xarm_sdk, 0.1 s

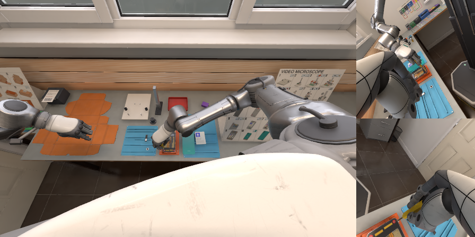R 369 -8 123, 1 4 -100, -25 97 4, 4, tips 17 38 134, 26 59 135, 8 58 135, -11 38 70. L 452 300 272, -6 -17 -98, 31 94 -18, 0, tips 23 -48 87, 19 -52 135, 6 -47 80, -11 -44 71. Base. Head -18 60. Camera 120 -19 827, 47 -16 -87, -31 -95 0
right.set_servo_cartesian([368.8, -8.0, 122.8, 177.9, 1.1, -165.6])
right.set_gripper_position(33)
right.move_thumb(16.6, 38.1, 133.5)
right.move_index(26.1, 59.0, 135.3)
right.move_middle(7.5, 57.8, 134.9)
right.move_ring(-10.8, 37.9, 70.3)
left.set_servo_cartesian([451.9, 300.0, 272.2, -169.9, -0.1, 161.9])
left.set_gripper_position(0)
left.move_thumb(22.5, -47.8, 86.5)
left.move_index(18.8, -52.2, 134.7)
left.move_middle(6.2, -46.7, 79.9)
left.move_ring(-10.7, -43.5, 71.1)
base.move(0.0, 0.0, 0.0)
head.move(-18.1, 59.9)

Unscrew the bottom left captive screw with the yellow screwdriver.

right.set_servo_cartesian([367.4, -8.0, 123.1, 177.1, 2.1, -191.3])
right.set_gripper_position(0)
right.move_thumb(19.6, 55.1, 127.6)
right.move_index(23.6, 49.7, 131.6)
right.move_middle(6.3, 47.9, 129.9)
left.set_servo_cartesian([451.1, 299.5, 272.9, -170.0, -0.2, 161.9])
left.move_thumb(23.0, -47.8, 86.6)
left.move_index(18.2, -52.3, 134.8)
left.move_middle(6.2, -46.7, 79.8)
left.move_ring(-10.6, -43.5, 71.0)
base.move(0.0, -0.1, 0.0)
head.move(-17.9, 59.9)
